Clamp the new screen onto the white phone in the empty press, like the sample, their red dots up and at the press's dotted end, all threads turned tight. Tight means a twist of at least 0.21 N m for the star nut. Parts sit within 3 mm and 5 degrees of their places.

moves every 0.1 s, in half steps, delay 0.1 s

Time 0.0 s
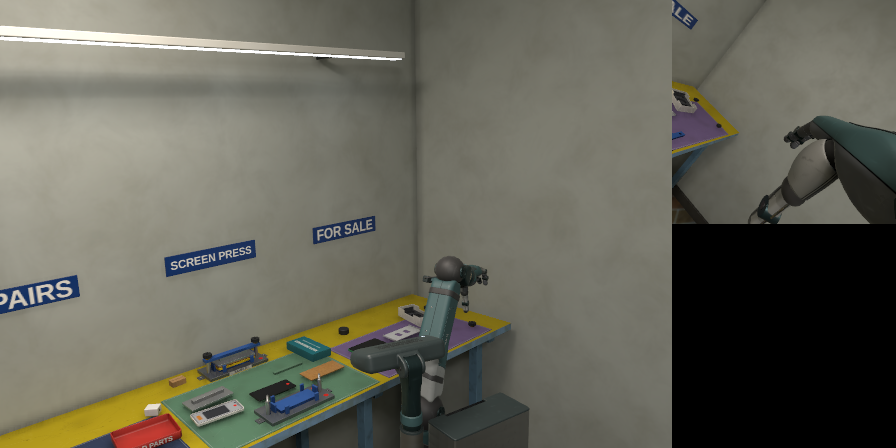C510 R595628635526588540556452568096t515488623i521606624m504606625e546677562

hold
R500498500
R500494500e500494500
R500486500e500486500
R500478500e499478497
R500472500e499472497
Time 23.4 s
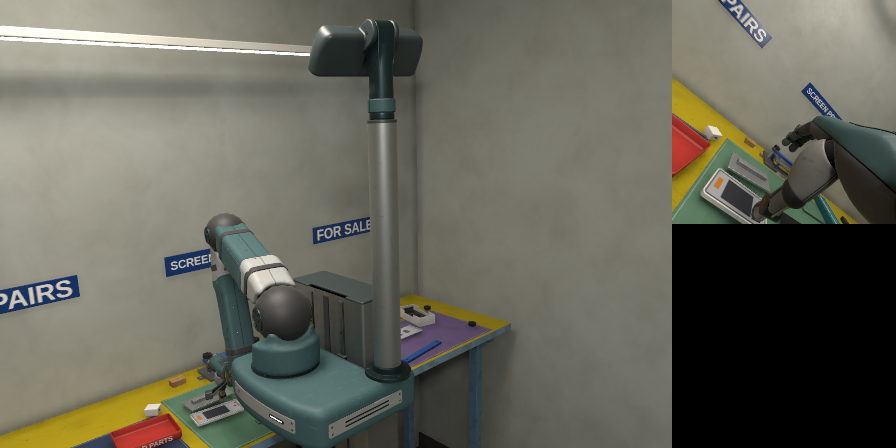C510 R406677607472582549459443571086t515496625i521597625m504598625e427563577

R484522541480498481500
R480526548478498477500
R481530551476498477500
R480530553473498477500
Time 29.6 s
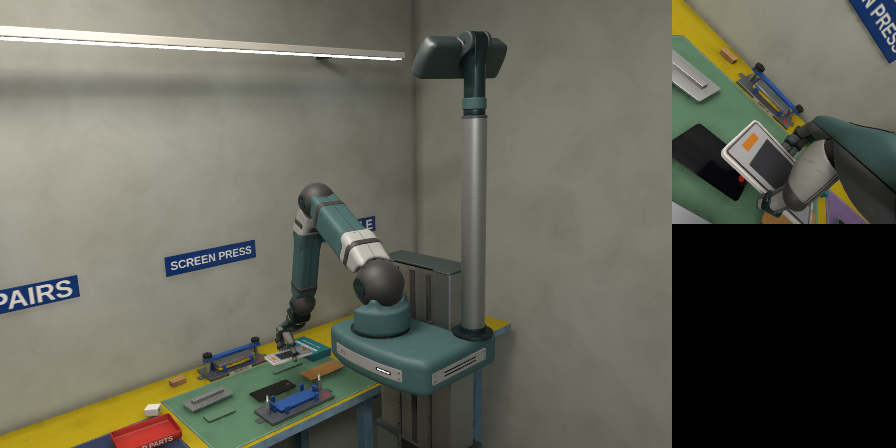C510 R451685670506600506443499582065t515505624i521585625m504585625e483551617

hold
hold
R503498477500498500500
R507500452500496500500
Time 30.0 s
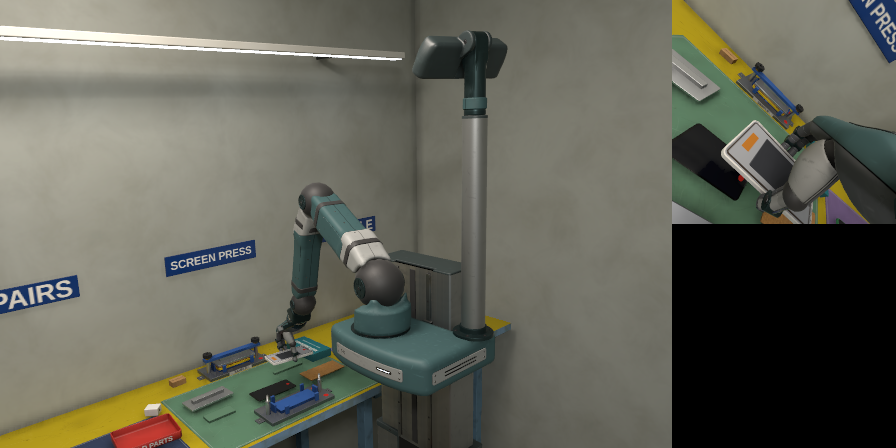C510 R451685670505600506443499582065t515505624i521585625m504585625e483551617

R508500426500494500500
R511500412500492500500
R517498405500490500500
R518504406500490500500
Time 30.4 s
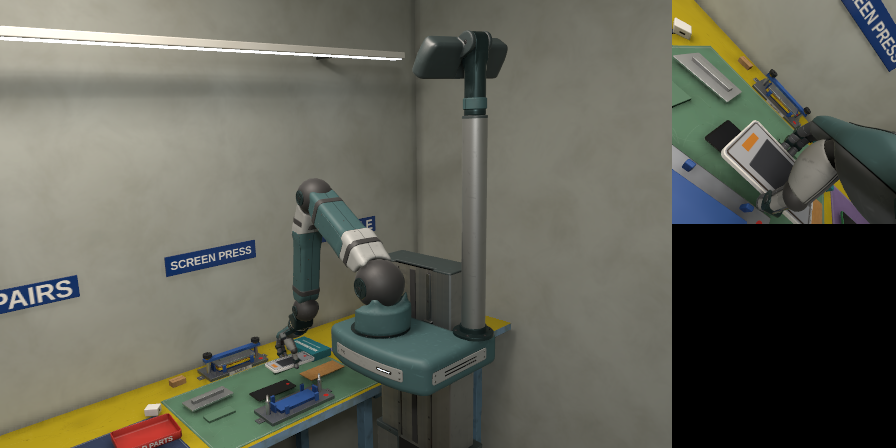C510 R453685654505600506439498579065t515505624i521585625m504585625e482548614

R517522417500492500500
R515544431498494499500
R510560458
R504564484
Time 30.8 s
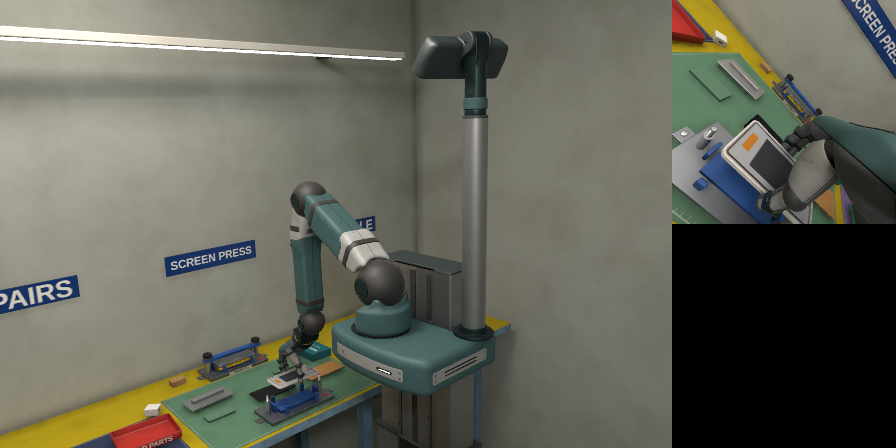C510 R457691639505600507435498576065t515505624i521585625m504585625e478549613

R499552497
R498534499
R498516499
R500506500
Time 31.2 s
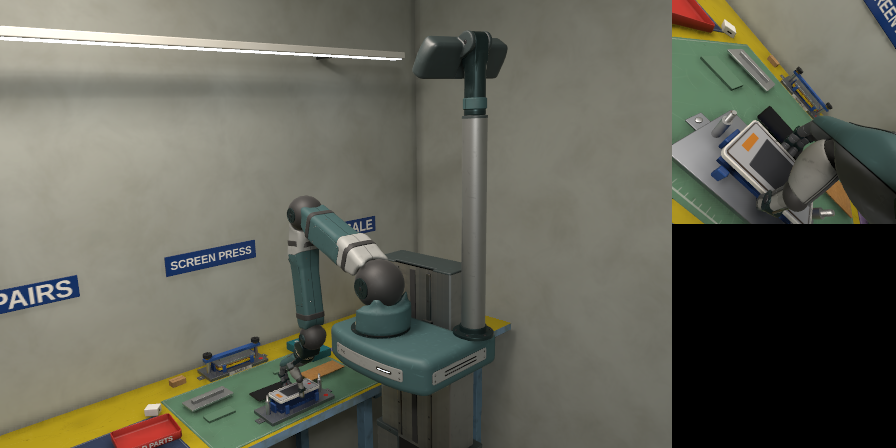C510 R457701638505600506435499576065t515505624i521585625m504585625e475559616

hold
hold
R500504500
R500512500
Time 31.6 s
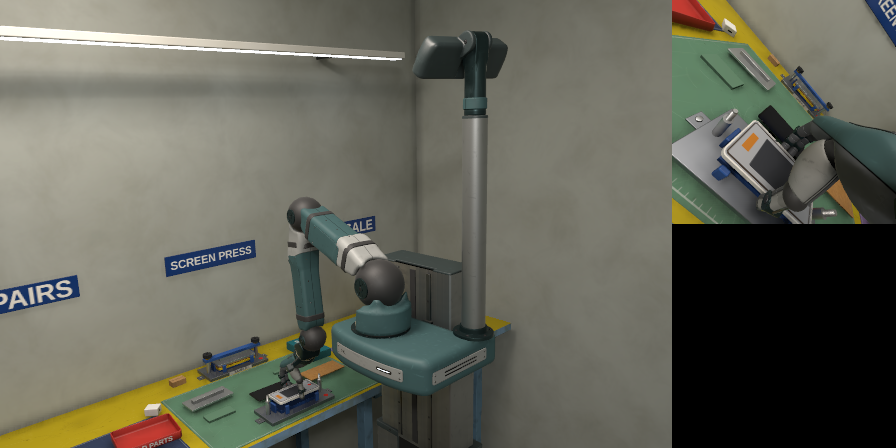C510 R457701638505600506435499576065t515505624i521585625m504585625e475560617

R500518500
R500520500
R500518500
R500512500
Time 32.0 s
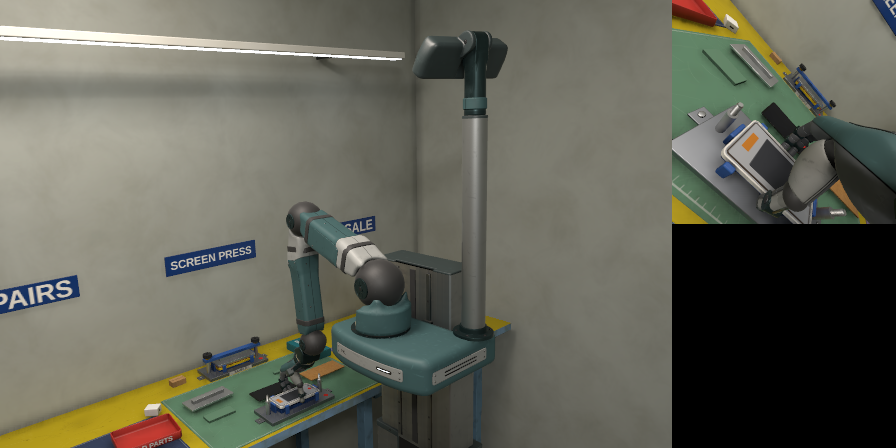C510 R457704638505600506435499576065t515505624i521585625m504585625e474564618

R500508500
R500506500
hold
hold
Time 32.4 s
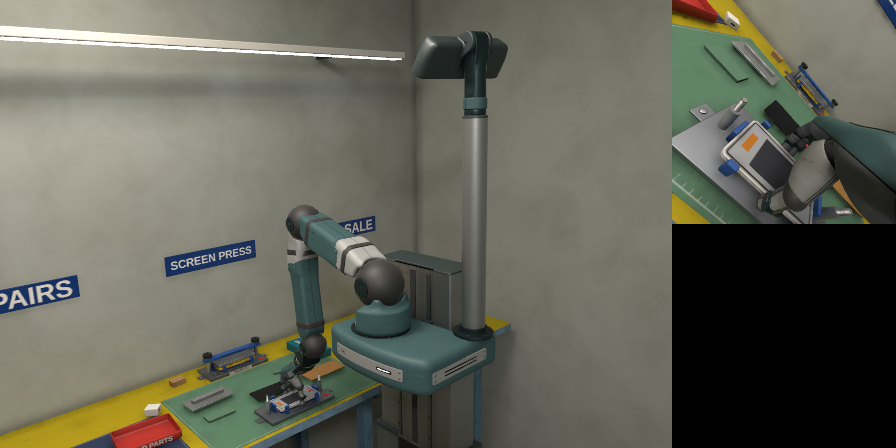C510 R457707638505600506435499576065t515505624i521585625m504585625e473566618

Rt501512500i500493500m500495499
Rt500504500i500498500m500498500
Rt500499500i500501500m500501500
Rt500497500i500503500m500503500
Rt500495500i500505500m500505500
Rt500493500i500510500m500509500
Rt500497500i500507500m500507500
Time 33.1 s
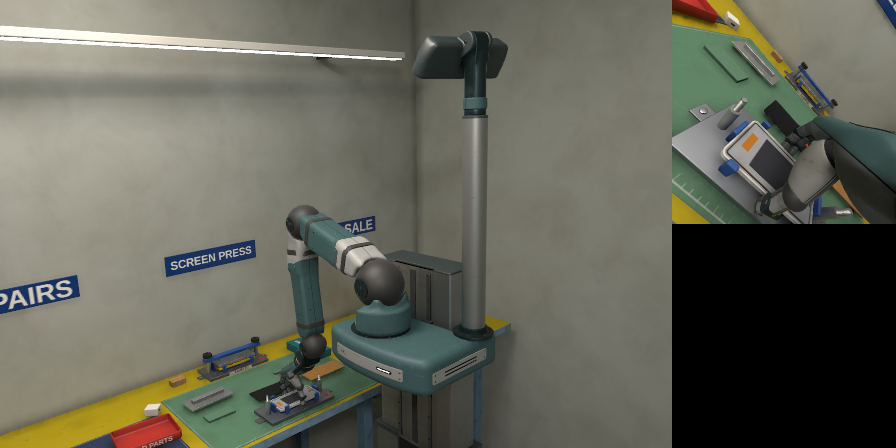C510 R457707638505600506435499576073t515500624i521589625m504589625e473566618

Rm500504500
R500498500t500502500
R501482498502500501500
R500460500503502504500i500499500
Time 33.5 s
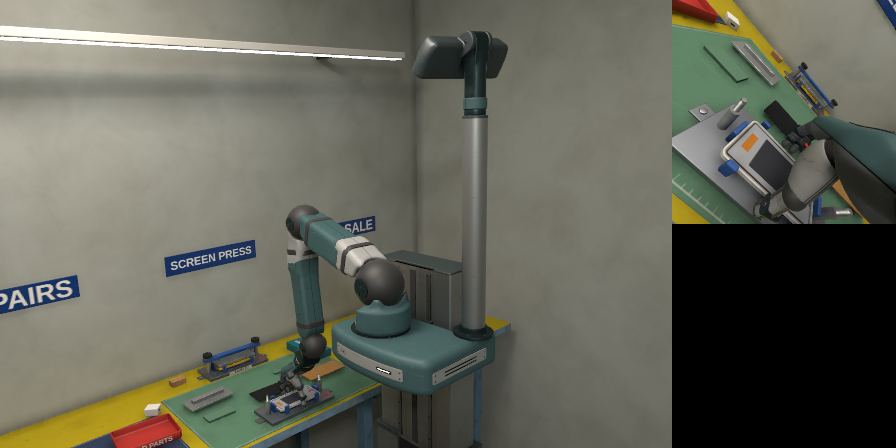C510 R457706638505600506435499576081t515499624i521595625m504594625e473566618

R495432502508504511500t500505501i500496501m500498500
R487418504515504519500t500501500i500499500m500499500
R476428503522502522500t500506500i500497500m500498500
R470448507526500524500t500509500i500495500m500497500
